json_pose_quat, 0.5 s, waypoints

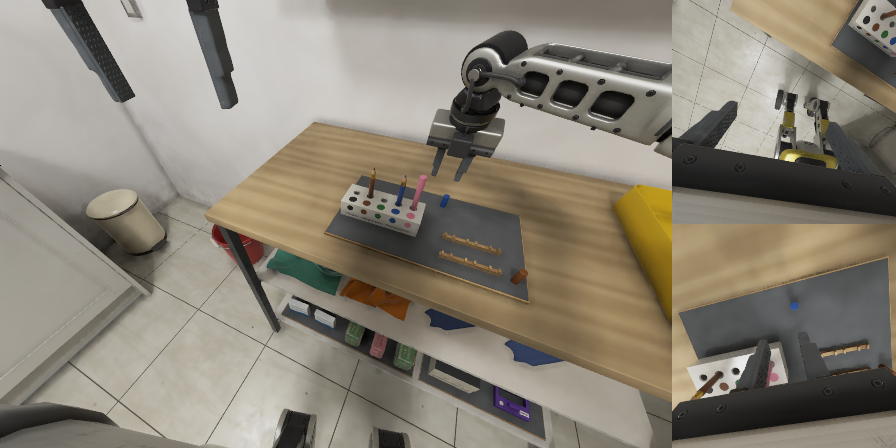R 577 -154 130, 20 -6 -98, -28 -96 0, 36. L 355 220 339, 0 0 -100, 0 -100 0, 110. Base. Camera 119 13 421, 68 11 -73, 16 -99 0
{"right": {"position": [0.577, -0.154, 0.130], "rotation": [0.015, 0.985, -0.138, 0.102], "gripper": 0.036}, "left": {"position": [0.355, 0.220, 0.339], "rotation": [0.001, 1.000, 0.001, 0.000], "gripper": 0.110}, "base": [0.000, 0.000, 0.000]}

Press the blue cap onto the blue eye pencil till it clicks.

{"right": {"position": [0.609, -0.187, 0.062], "rotation": [0.016, 0.985, -0.138, 0.103]}}
